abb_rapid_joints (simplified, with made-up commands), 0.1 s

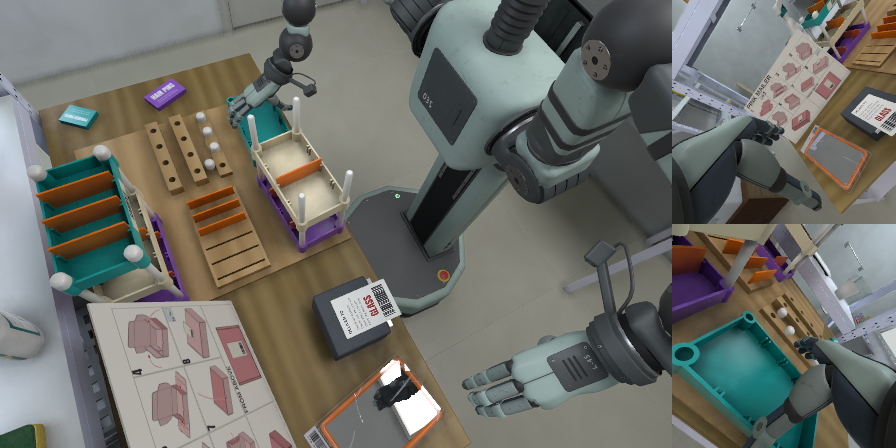R joints 132 56 40 136 52 28 -22, 429 -240 852, -1 0 -100, 100 2 -1, 81, tips 13 -32 89, 18 110 90, 3 111 91, -11 111 88. L joints 160 -3 -86 109 -76 -30 -19, 341 446 1118, 0 0 -100, -100 0 0, 81, tips 13 10 103, 18 -89 104, 3 -89 105, -11 -90 102. Torso joints 651. Base. Camera 575 385 1576, -24 -37 -90, -91 41 8
T_ROB_R: MoveAbsJ [132.3,56.1,40.0,136.2,52.0,27.8,-22.2], v10, fine, tool0;
T_ROB_R: g_MoveTo 80.6;
T_ROB_R: Set_thumb [13.2,-31.5,89.2];
T_ROB_R: Set_index [17.8,110.2,89.9];
T_ROB_R: Set_middle [3.5,110.8,91.1];
T_ROB_R: Set_ring [-10.8,110.7,87.9];
T_ROB_L: MoveAbsJ [160.0,-2.9,-85.9,109.0,-76.1,-30.3,-18.6], v10, fine, tool0;
T_ROB_L: g_MoveTo 80.6;
T_ROB_L: Set_thumb [12.6,10.3,103.3];
T_ROB_L: Set_index [17.7,-89.0,104.3];
T_ROB_L: Set_middle [3.3,-89.5,105.3];
T_ROB_L: Set_ring [-10.6,-90.1,102.1];
Set_torso [651.1];
Set_base [0.0,0.0,0.0];

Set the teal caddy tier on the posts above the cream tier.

T_ROB_R: MoveAbsJ [129.5,56.2,39.1,135.0,49.5,30.2,-24.4], v150, fine, tool0;
T_ROB_R: Set_thumb [13.0,-31.2,89.1];
T_ROB_R: Set_index [17.8,110.2,89.8];
T_ROB_R: Set_middle [3.5,110.8,90.2];
T_ROB_R: Set_ring [-10.7,110.8,87.8];
